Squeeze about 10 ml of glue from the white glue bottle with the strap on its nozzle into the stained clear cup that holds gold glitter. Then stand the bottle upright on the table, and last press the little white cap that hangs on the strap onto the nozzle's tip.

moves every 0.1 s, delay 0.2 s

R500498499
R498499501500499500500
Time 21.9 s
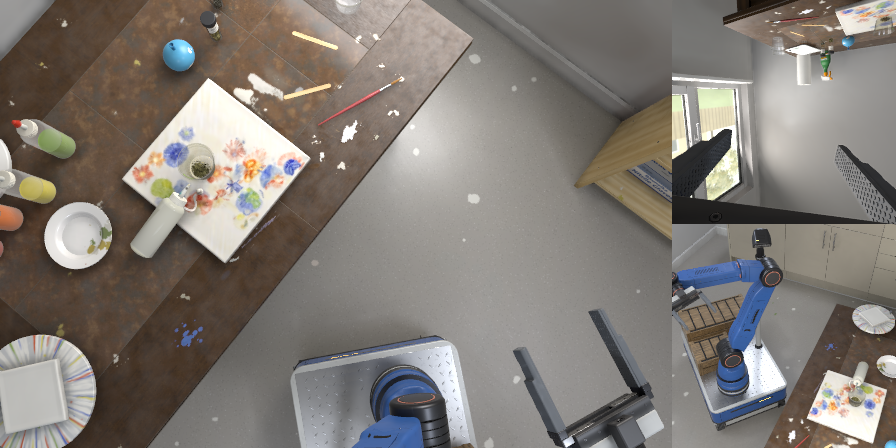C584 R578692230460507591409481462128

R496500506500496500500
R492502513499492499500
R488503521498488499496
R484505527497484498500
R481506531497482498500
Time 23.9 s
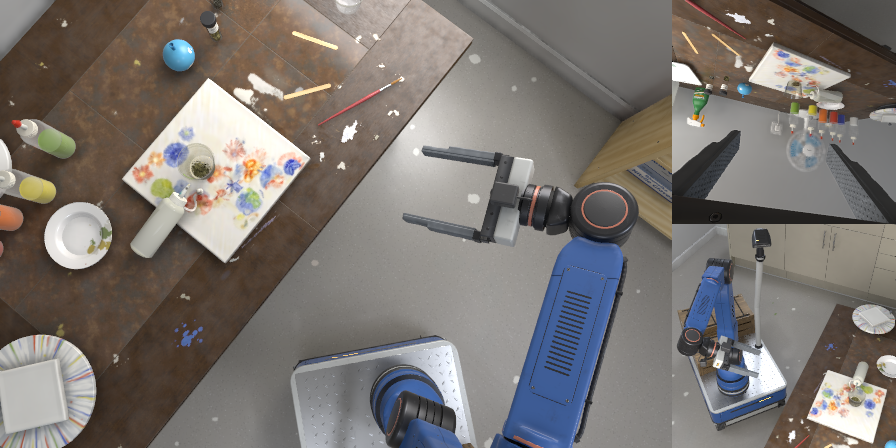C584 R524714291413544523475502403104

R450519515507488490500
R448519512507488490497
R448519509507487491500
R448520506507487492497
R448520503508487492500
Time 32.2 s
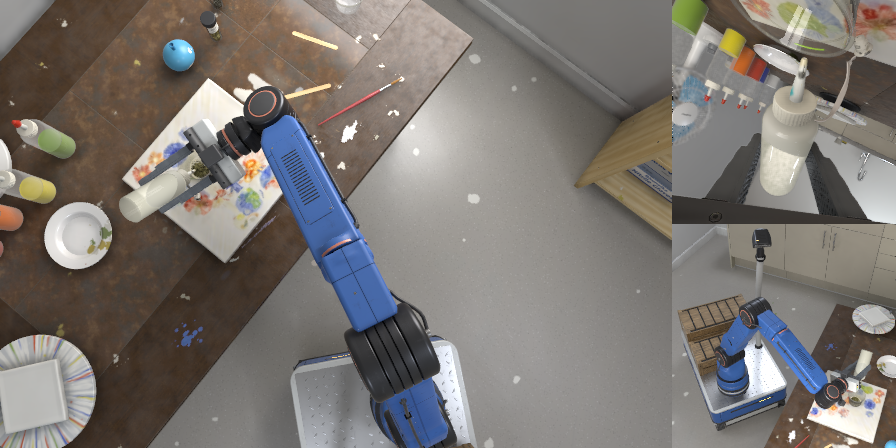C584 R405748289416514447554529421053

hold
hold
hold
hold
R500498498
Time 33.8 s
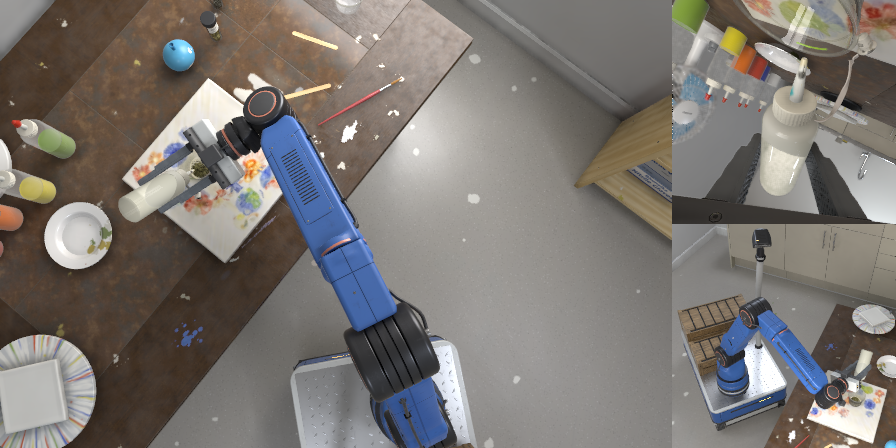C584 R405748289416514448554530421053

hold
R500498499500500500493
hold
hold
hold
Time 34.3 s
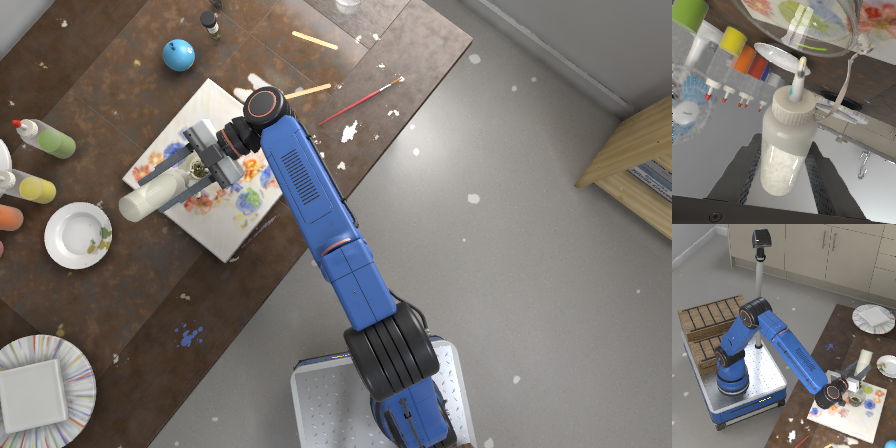C584 R405748289416514447554529421051

hold
hold
hold
hold
hold
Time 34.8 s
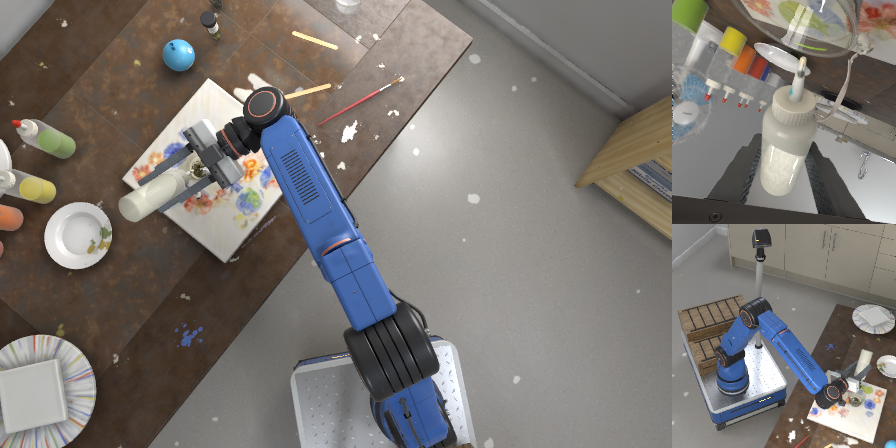C584 R405748289416514447554529421051

hold
hold
hold
hold
hold
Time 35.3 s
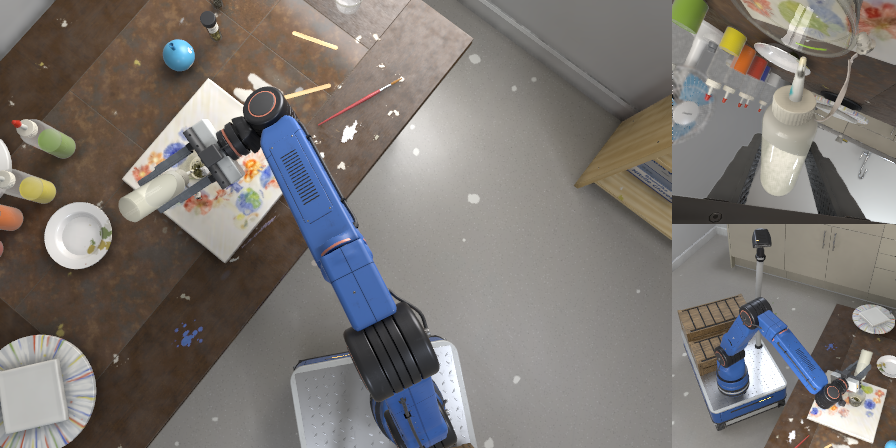C584 R405748289416514447554529421051

hold
hold
hold
hold
hold
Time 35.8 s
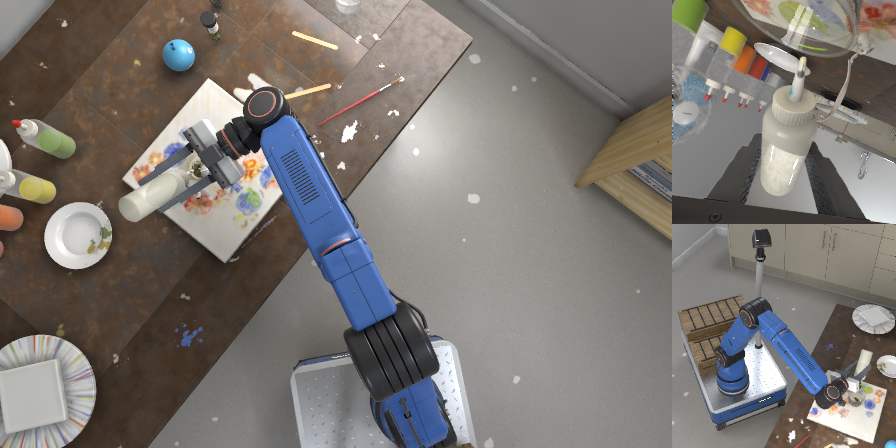C584 R405748289416514447554529421051

hold
hold
hold
hold
hold
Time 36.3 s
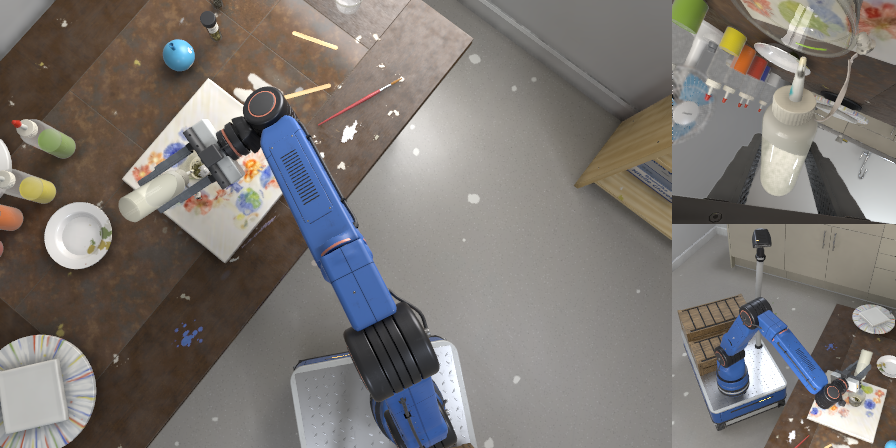C584 R405748289416514447554529421051

hold
hold
hold
hold
hold
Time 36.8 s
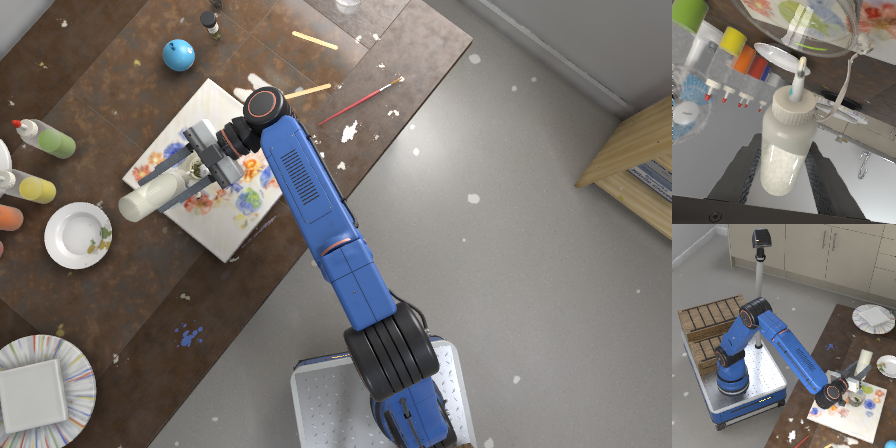C584 R405748289416514447554529421051

hold
hold
hold
hold
hold
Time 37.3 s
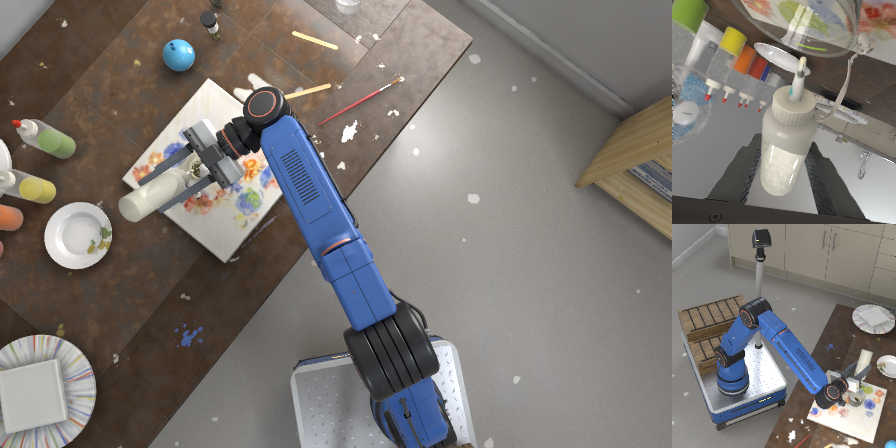C584 R405748289416514447554529421051

hold
hold
hold
hold
hold
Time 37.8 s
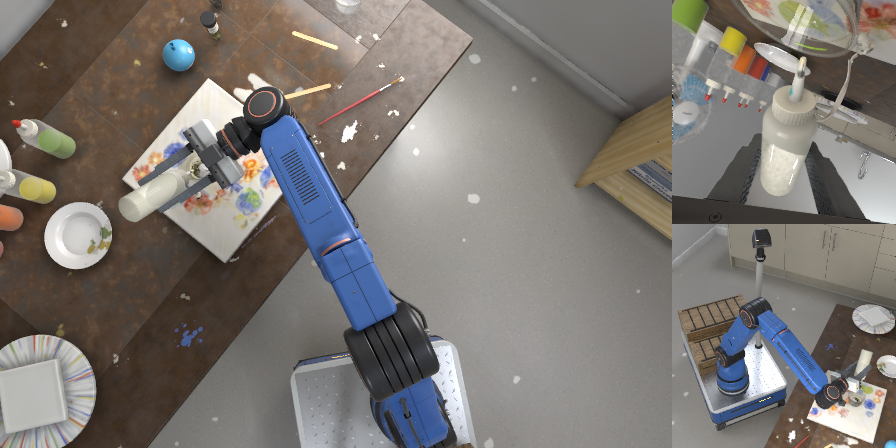C584 R405748289416514447554529421051

hold
hold
hold
hold
hold
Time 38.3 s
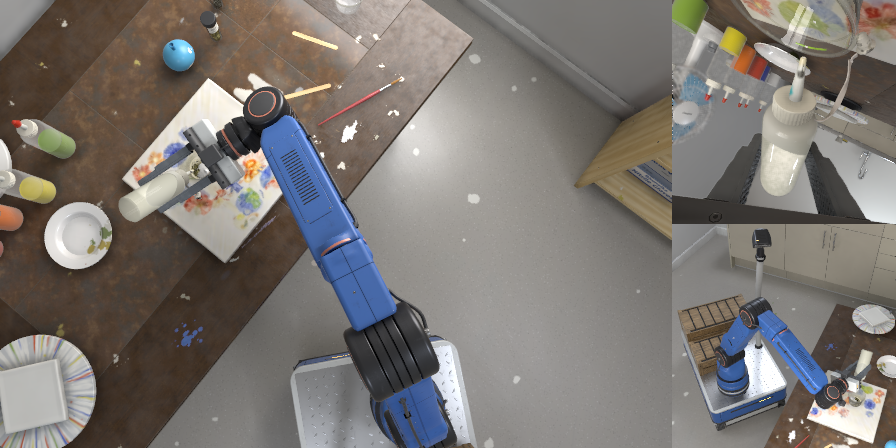C584 R405748289416514447554529421051

hold
hold
hold
hold
hold
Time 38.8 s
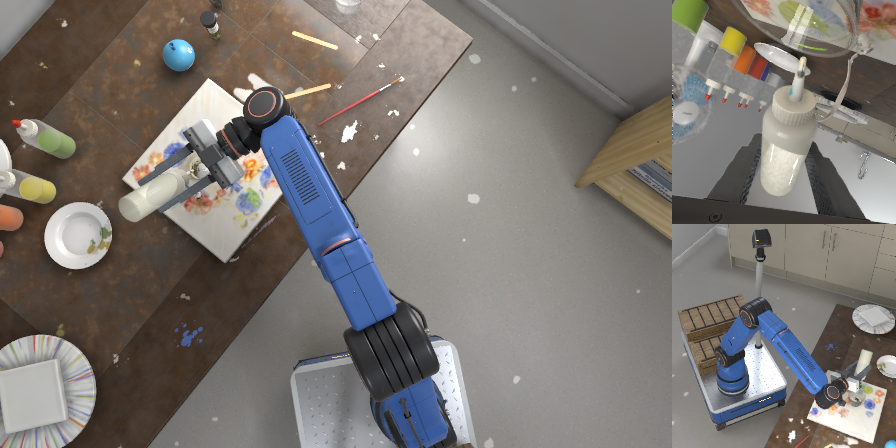C584 R405748289416514447554529421051

hold
hold
hold
hold
hold
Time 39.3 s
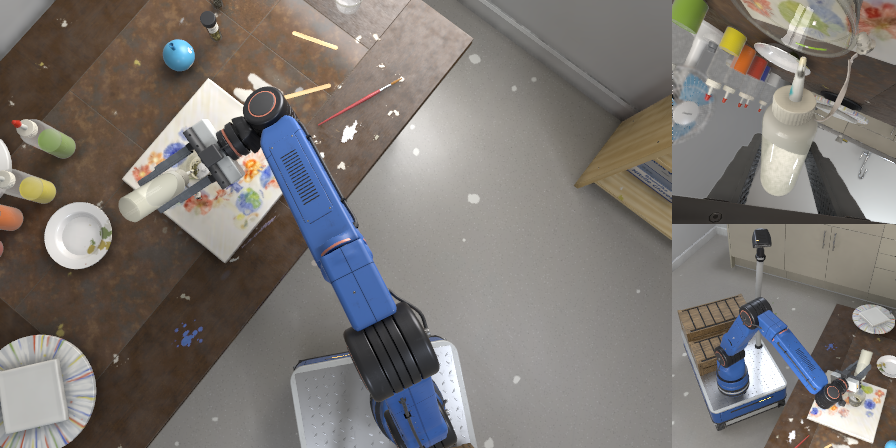C584 R405748289416514447554529421051

hold
hold
hold
hold
hold
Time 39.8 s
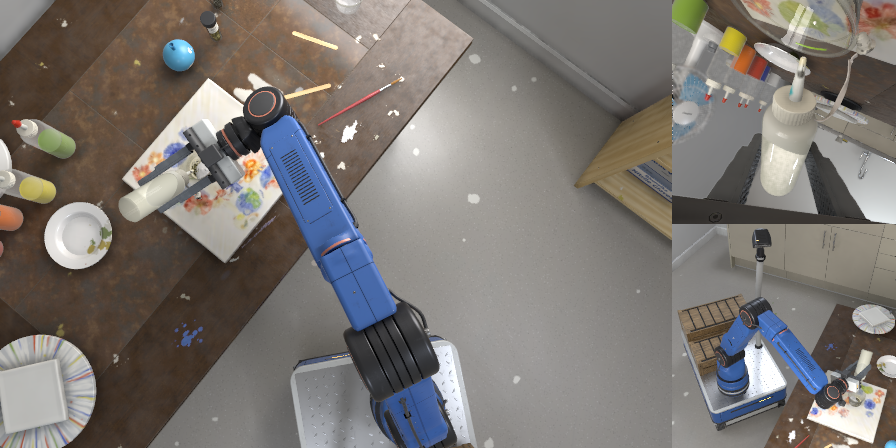C584 R405748289416514447554529421051

hold
hold
hold
hold
hold
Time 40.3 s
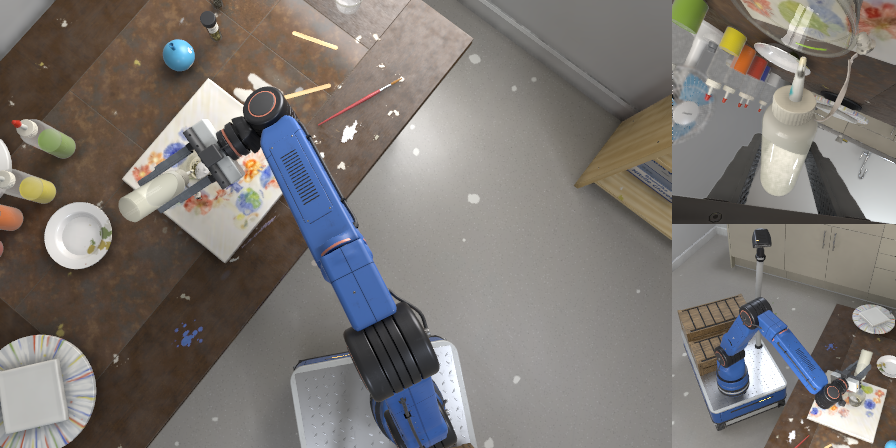C584 R405748289416514447554529421051

hold
hold
hold
hold
hold
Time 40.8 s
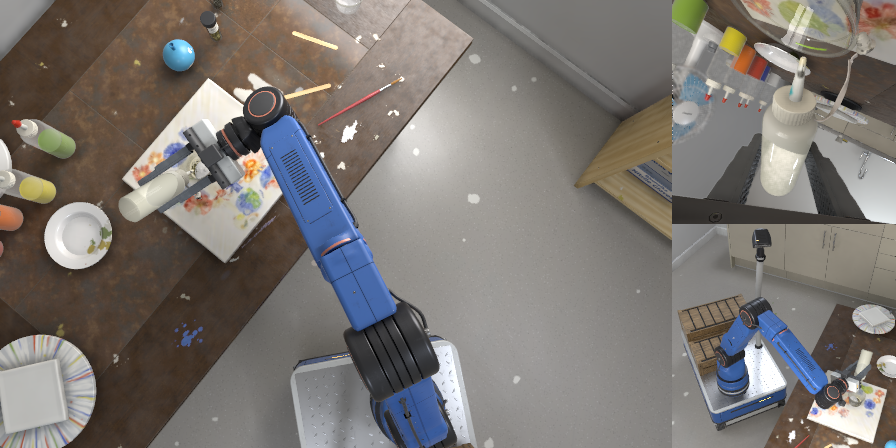C584 R405748289416514447554529421051

hold
hold
hold
hold
hold
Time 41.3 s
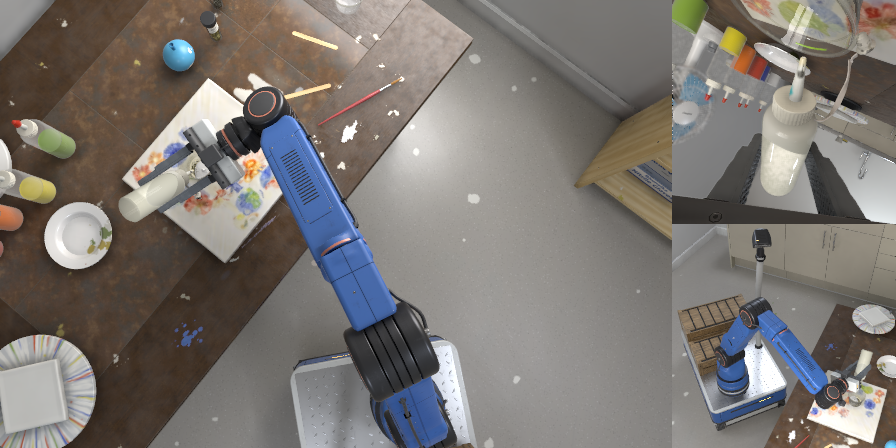C584 R405748289416514447554529421051

hold
hold
hold
hold
hold
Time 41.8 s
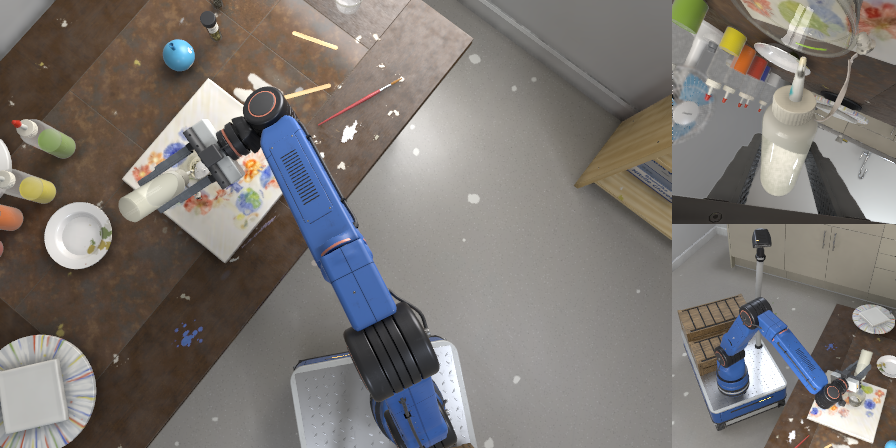C584 R405748289416514447554529421051

hold
hold
hold
hold
hold
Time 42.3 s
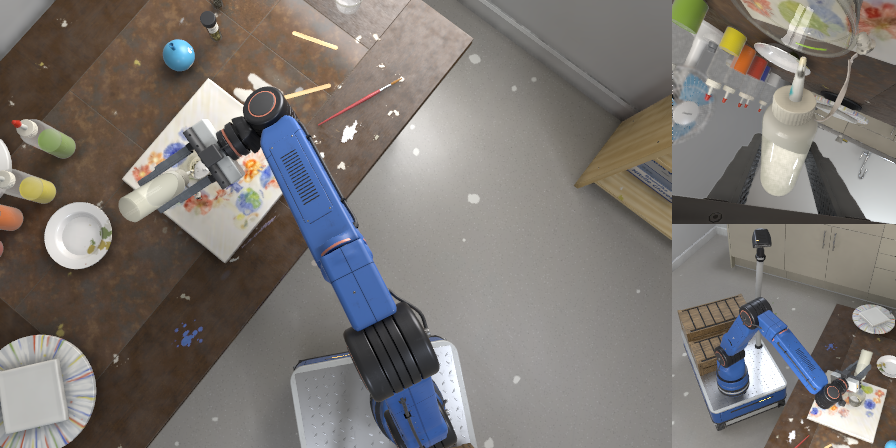C584 R405748289416514447554529421051

hold
hold
hold
hold
hold
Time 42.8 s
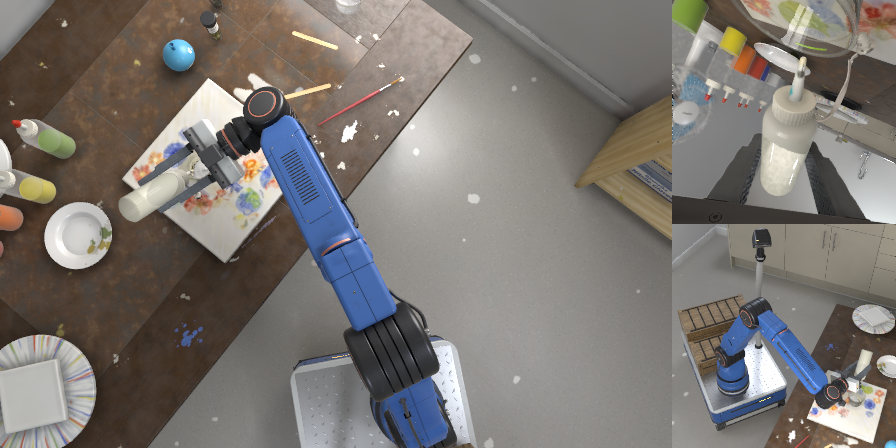C584 R405748289416514447554529421051

hold
hold
hold
hold
R501498499500500500508
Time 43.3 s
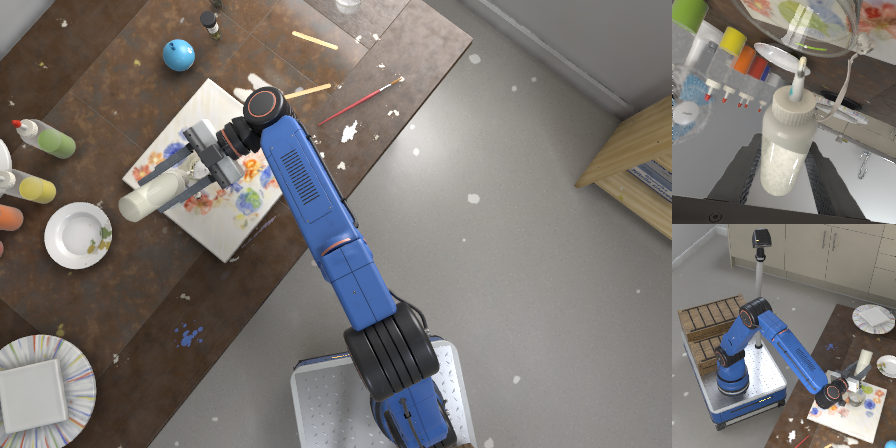C584 R405748289416514447554529421051

hold
hold
hold
hold
R500497499501500500508
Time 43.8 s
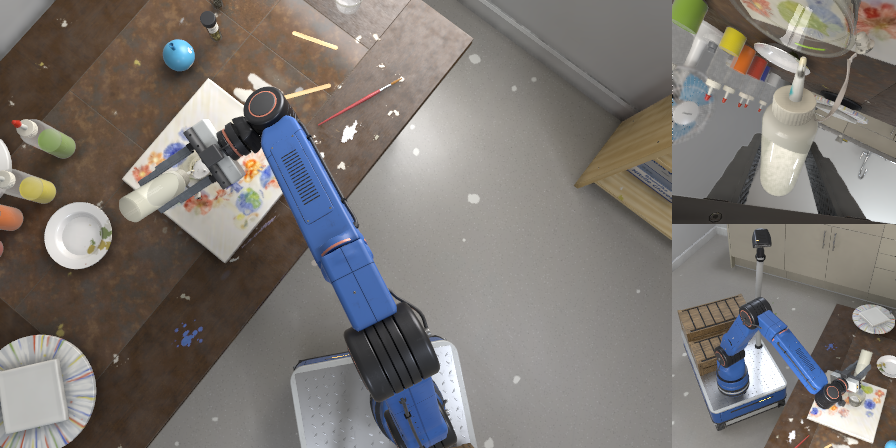C584 R405748289416514447554529421052

hold
R500498499
hold
hold
hold
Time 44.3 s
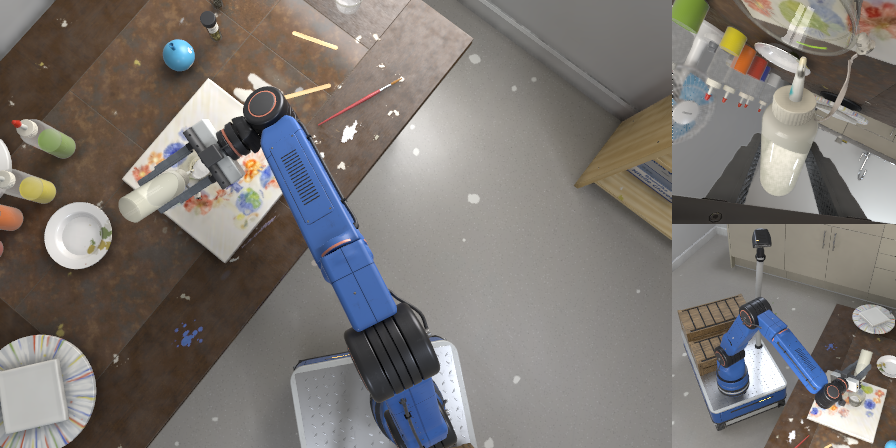C584 R405748289416514448554530421053

hold
hold
hold
hold
hold
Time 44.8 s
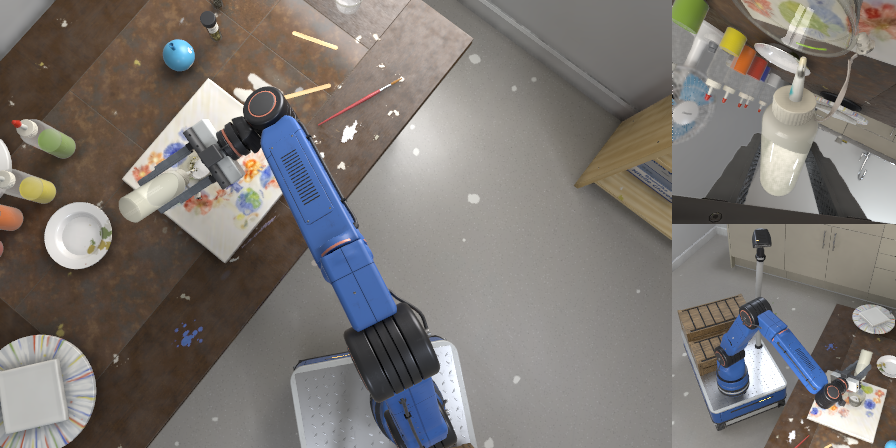C584 R405748289416514448554530421053

hold
hold
hold
hold
hold
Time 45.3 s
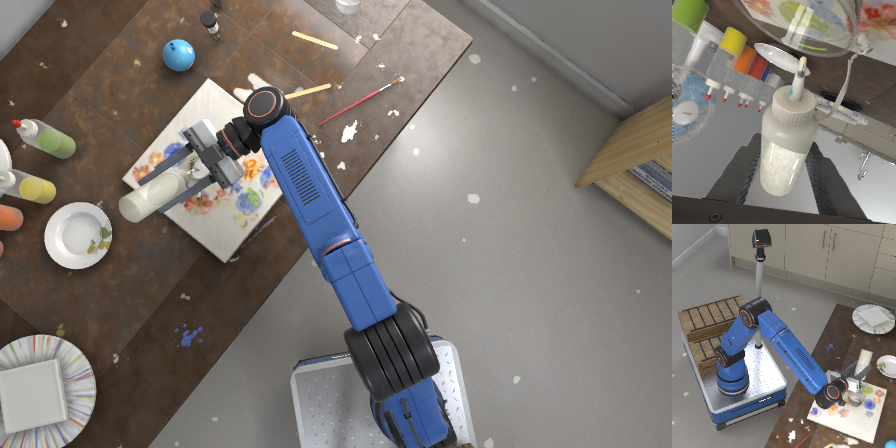C584 R405748289416514448554530421053

hold
hold
hold
hold
hold
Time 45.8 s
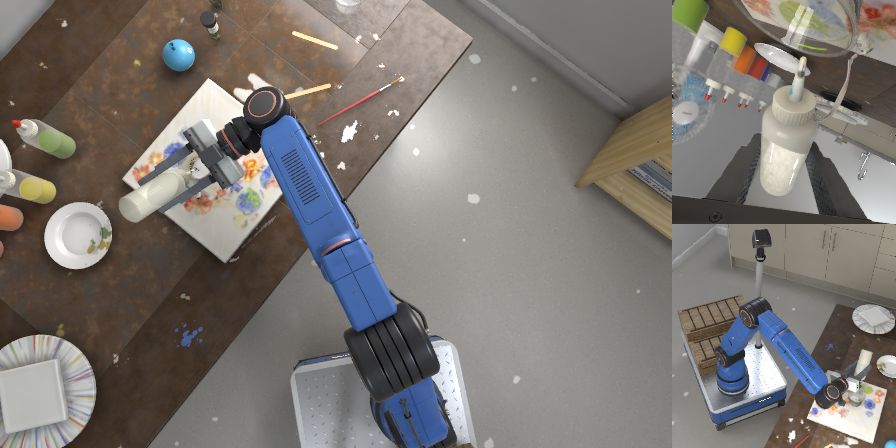C584 R405748289416514448554530421053

hold
hold
hold
hold
hold
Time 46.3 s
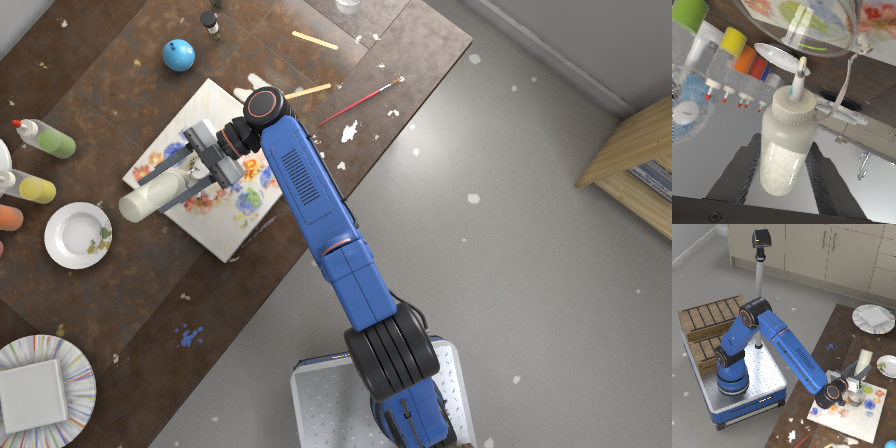C584 R405748289416514448554530421053

hold
hold
hold
hold
hold
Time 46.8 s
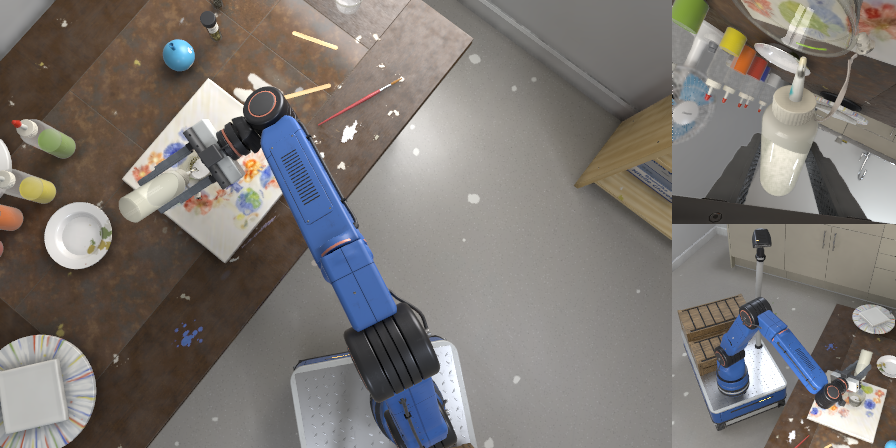C584 R405748289416514448554530421053

hold
hold
hold
hold
hold
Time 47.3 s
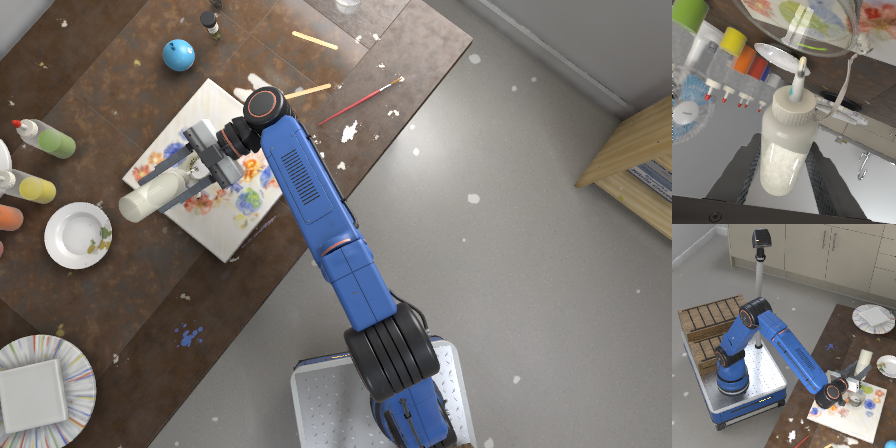C584 R405748289416514448554530421053

hold
hold
hold
hold
hold
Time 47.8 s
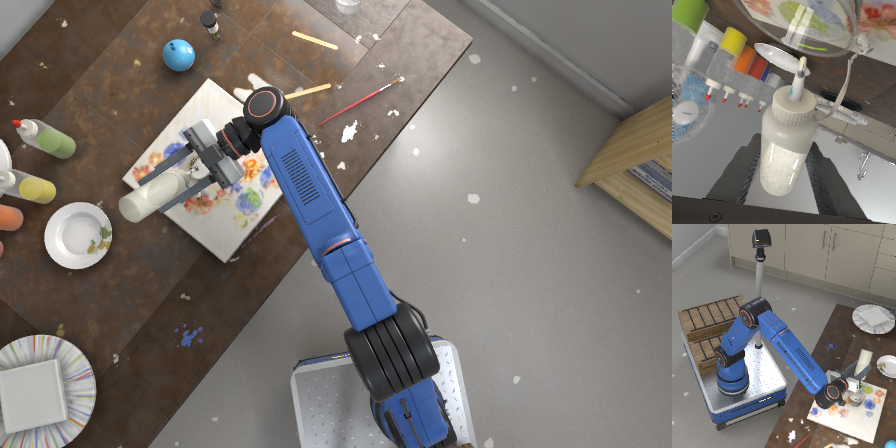C584 R405748289416514448554530421053

hold
hold
hold
hold
hold
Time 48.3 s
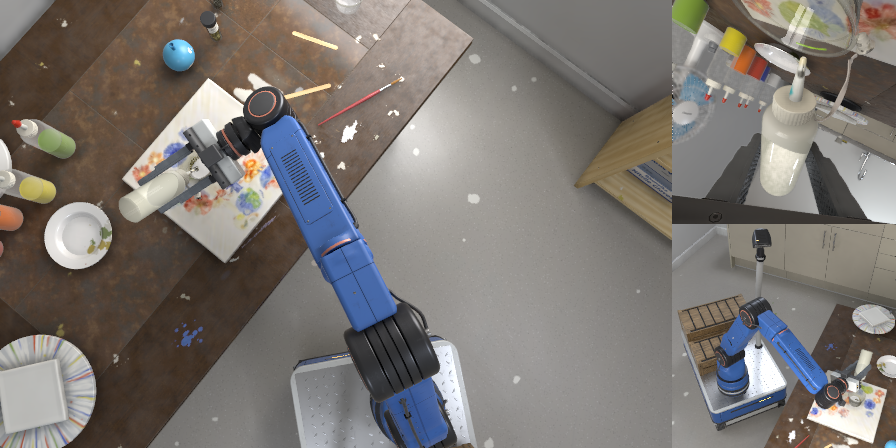C584 R405748289416514448554530421053

hold
hold
hold
hold
R500498498502500499500
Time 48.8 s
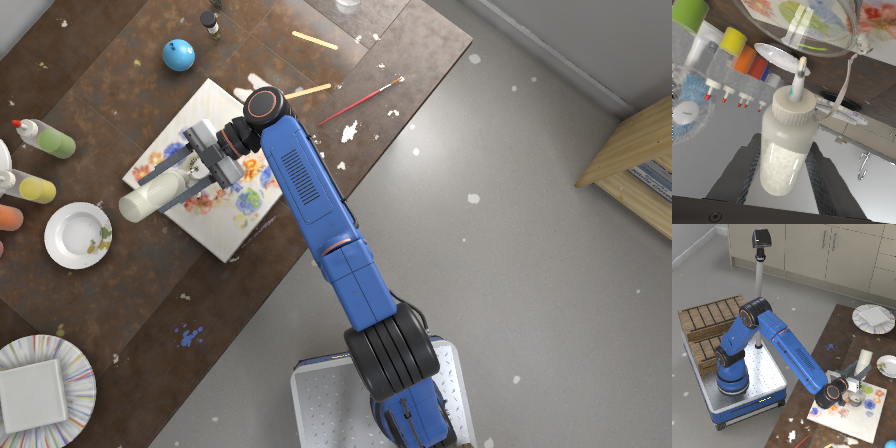C584 R405748289416514448554530421053

R500499497504499498500
R500501495508499497500
R499503493512498495500
R499503491516498494500
R499504491518498493500
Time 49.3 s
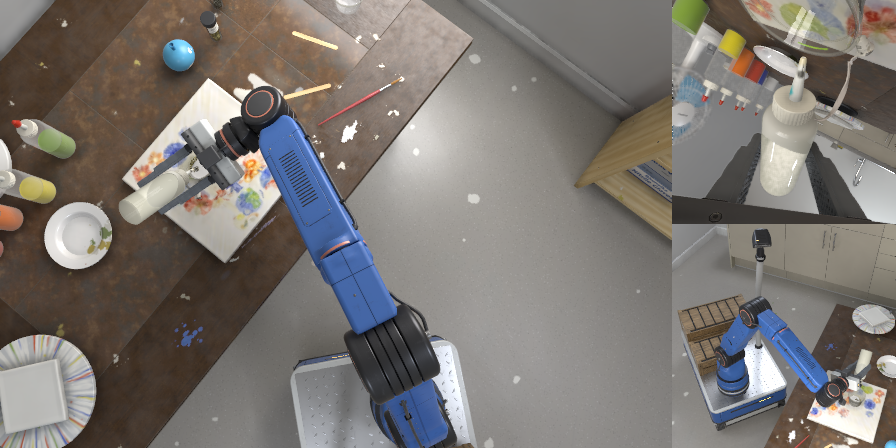C584 R405749288417519448556533424053

R500504490518498493500
R499504490518498493500
R499504490518498493500
R499505490517498493500
R499505489517498493500
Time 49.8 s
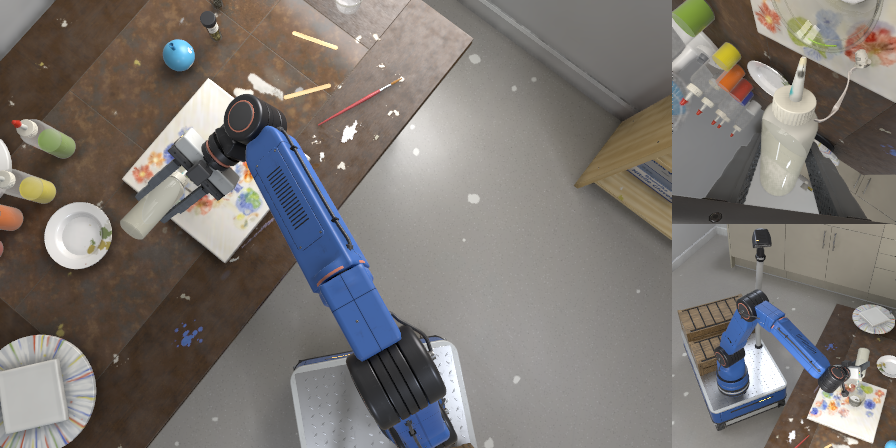C584 R404751283423544454563547438053

R499506489518498493500
R499505488518498493500
R499505488518498493500
R499505488518498493500
R499506488518498493500
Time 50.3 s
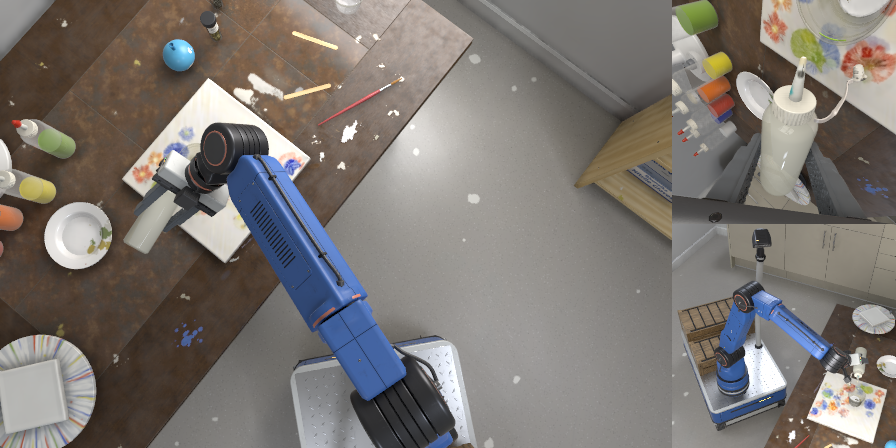C584 R403755278431565468572554457053

R499506488518498493500
R499506488517498493500
R499505488517498493500
R499504487517498493500
R500504487518498493500
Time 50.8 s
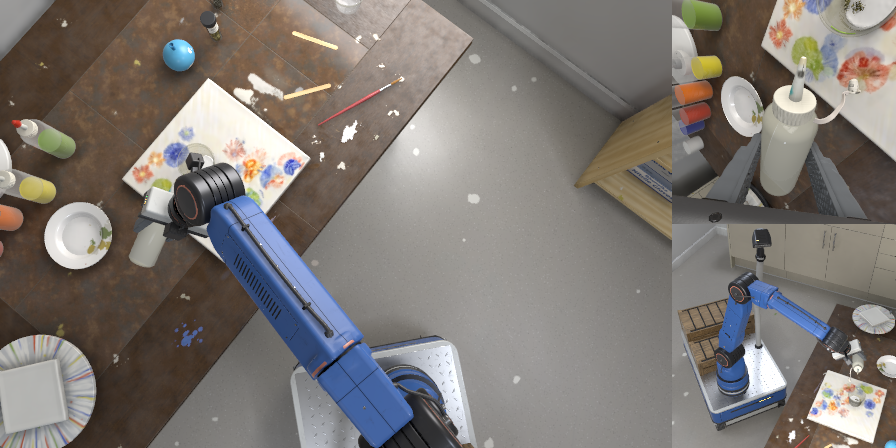C584 R402760273442581489580555478053

R500504488518498493500
R499504488517498493500
R499504488517498493500
R499503488517498493500
R499503488518498493500
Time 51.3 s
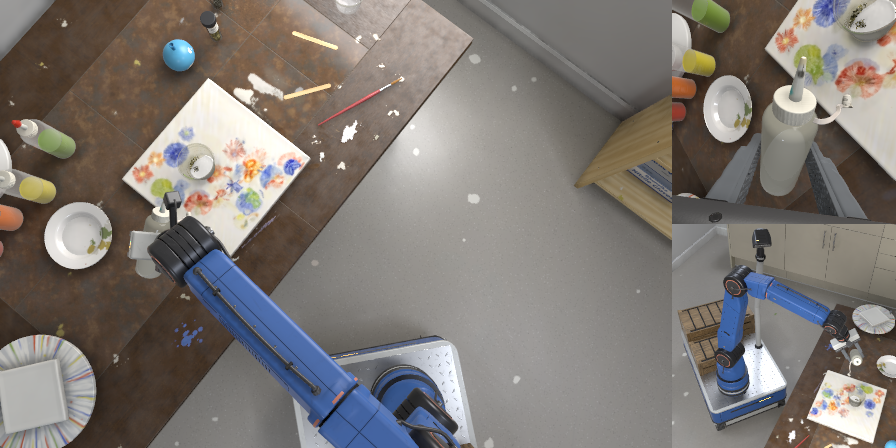C584 R402763266454587516588547499053

R499502488518498493500
R499503488517497493500
R499502489517497493500
R499502489517498493500
R499501488517498494500
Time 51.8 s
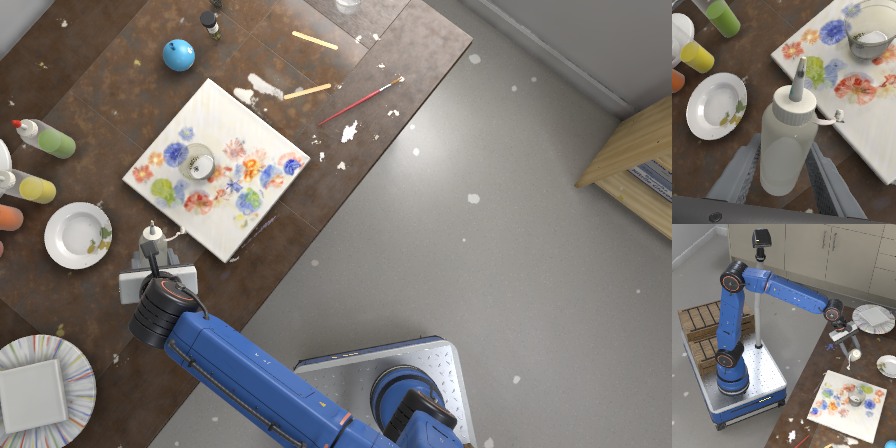C584 R401766260464584541593532516053

R498501488518498494500
R499501488518498493500
R498502488517498493500
R498500489516498494500
R499499490514498495500
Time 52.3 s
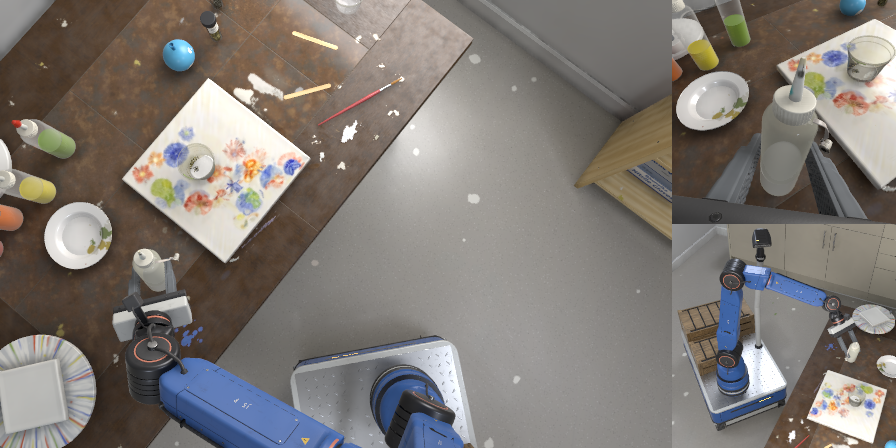C584 R400767255471572563595515527053

R499499492510498496500
R499498495507499497500
hold
R501498499
hold
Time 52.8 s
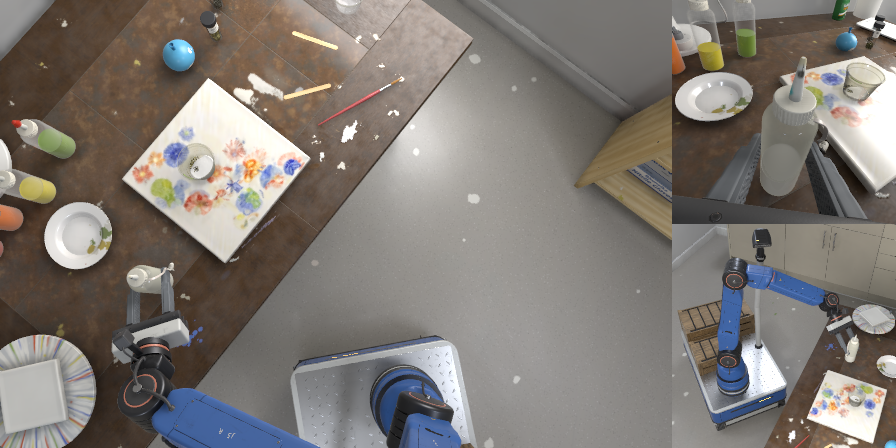C584 R398768251474560576595501532053

hold
hold
hold
R502498500
hold
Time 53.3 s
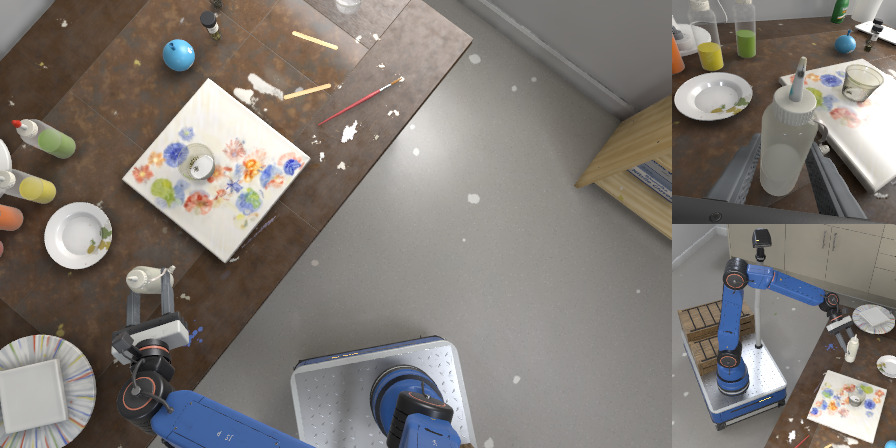C584 R398768251475559577595500532053

hold
hold
hold
hold
hold
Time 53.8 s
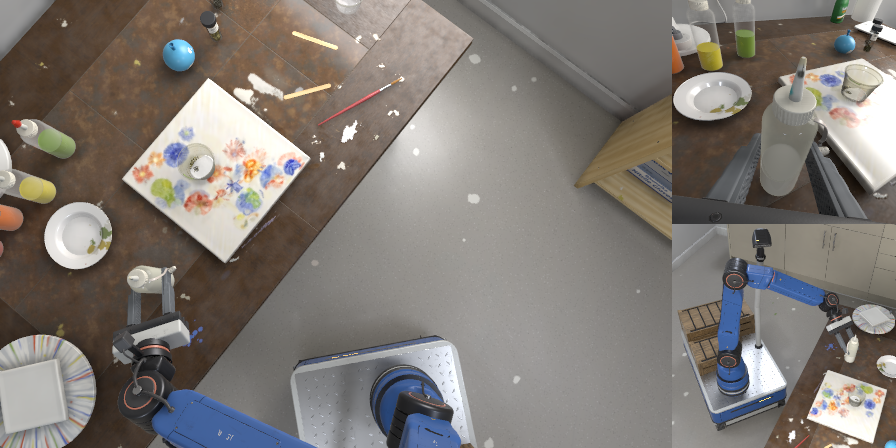C584 R399768251475559577595500532053

hold
R501498499
R501501499501500500500
R501504498
R500506498502500501500
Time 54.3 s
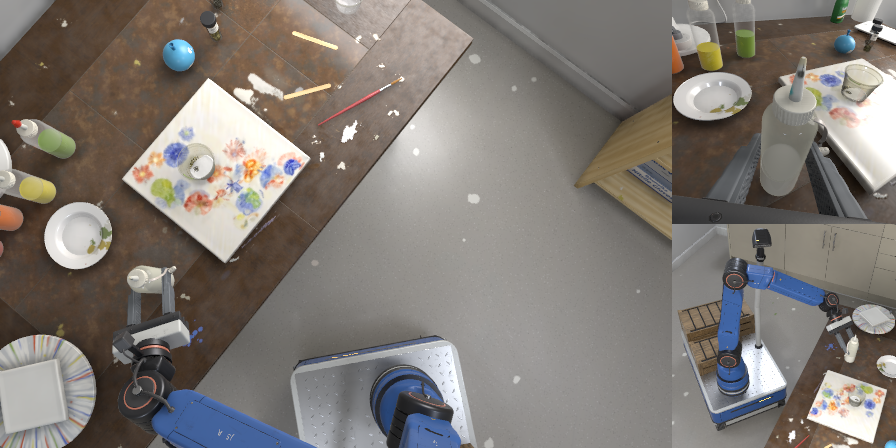C584 R399768251475559577595500532053

R501506498502500501500
R501507499
R501505499501500500500
R501503499501500500508
hold
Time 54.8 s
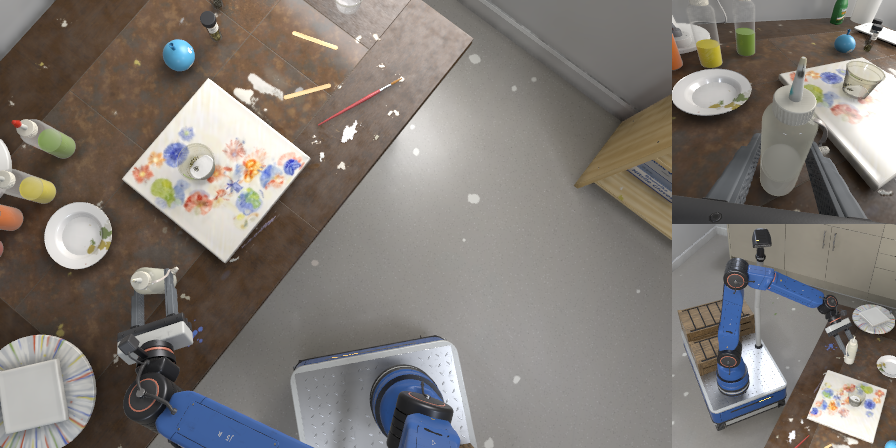C584 R399772250474557578595500532053

R500501499
hold
hold
hold
hold
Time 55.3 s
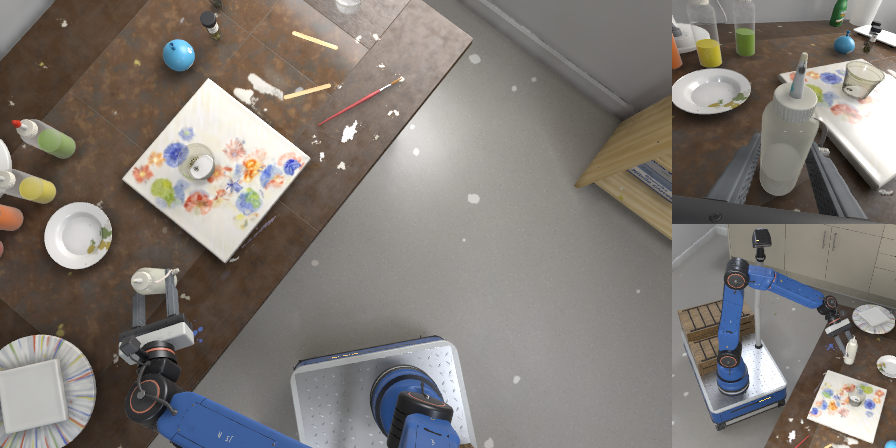C584 R399773250474556579595499532053

hold
R500501499499500500515
hold
hold
hold
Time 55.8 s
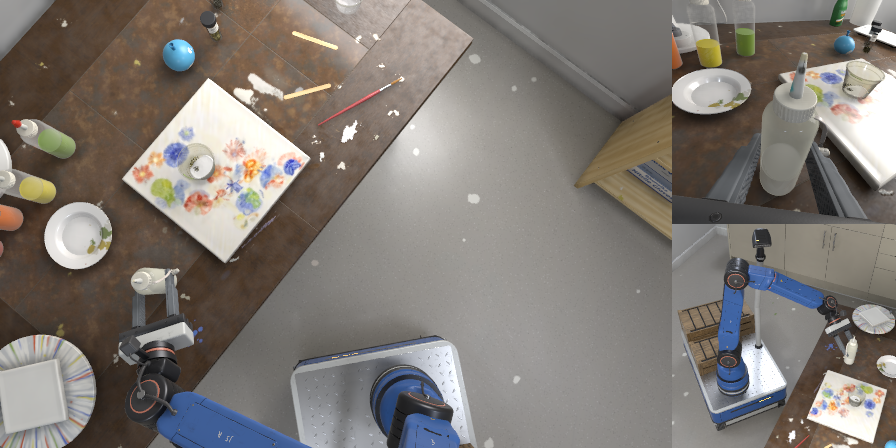C584 R399773250474556579595499532053

hold
hold
R501496497
R503494494
R505490488
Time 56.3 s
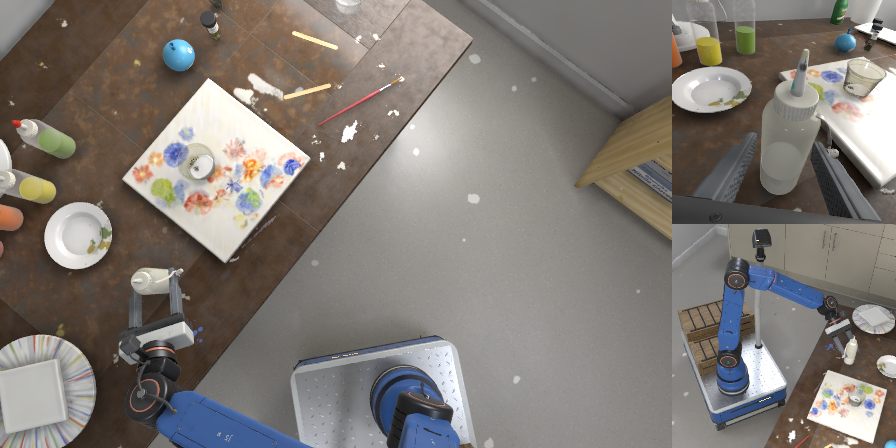C584 R399773250474557578595499532068

R507485481
R508481475
R509480474
R508483478
R506488485
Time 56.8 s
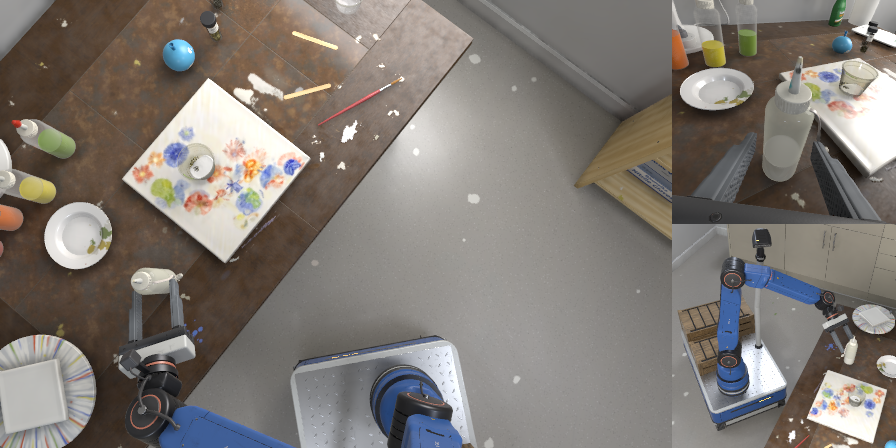C584 R401768243474556578595499532068

R504493491
hold
hold
R500498499
hold
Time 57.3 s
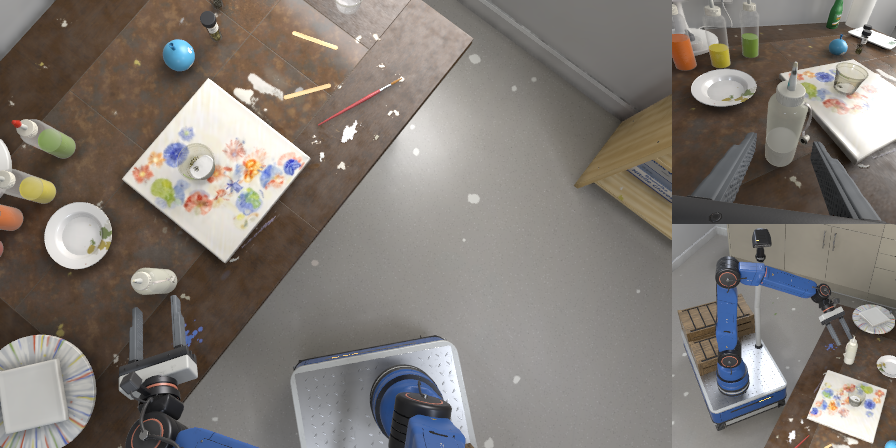C584 R404763236474556578595499532068

R500498499
hold
hold
R499498499
hold
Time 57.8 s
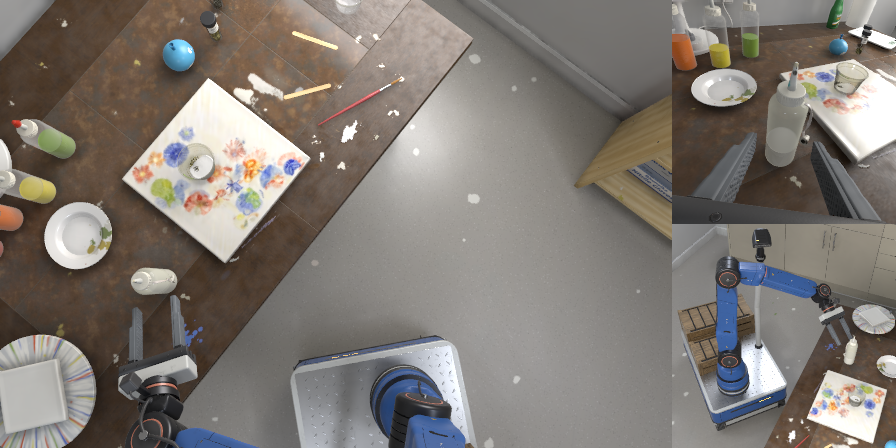C584 R404763236474557578595499532068

hold
hold
hold
hold
hold
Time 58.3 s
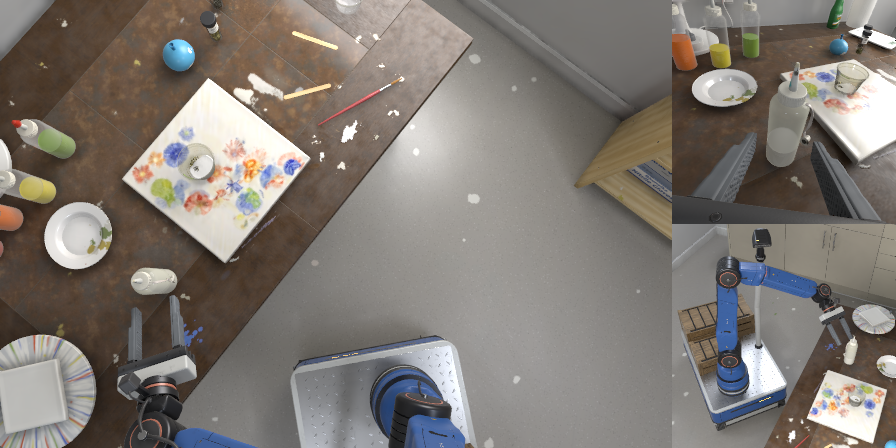C584 R403763236474557578595499532068

hold
hold
hold
hold
hold
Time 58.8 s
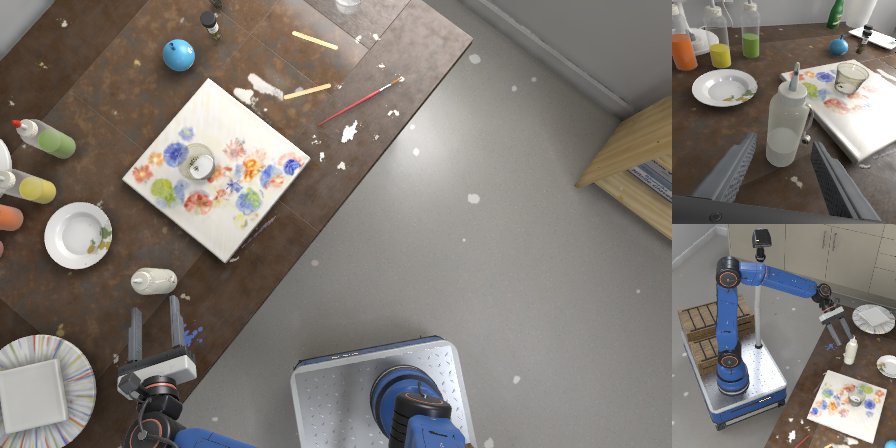C584 R403763236474557578595499532068

hold
hold
hold
hold
hold
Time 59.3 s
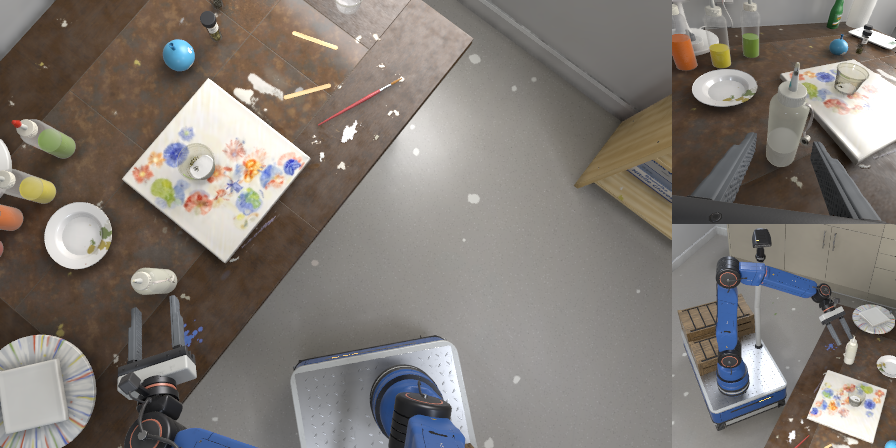C584 R403763236474557578595499532068

hold
hold
hold
hold
hold
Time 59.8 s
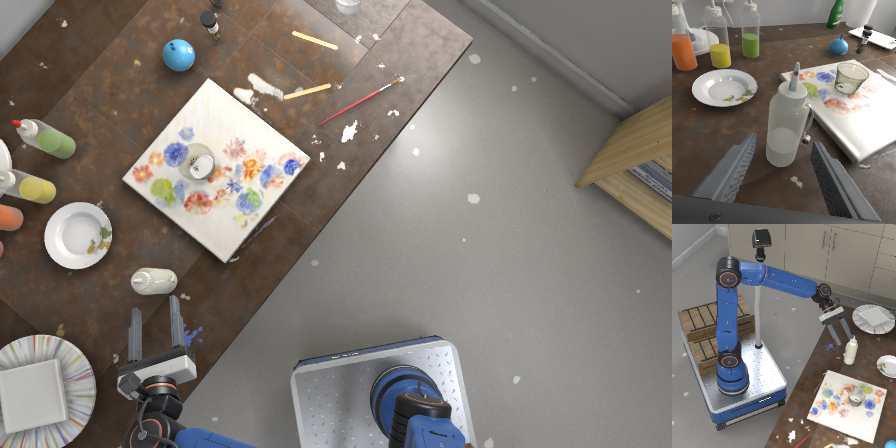C584 R403763236474557578595499532068

hold
hold
hold
hold
hold
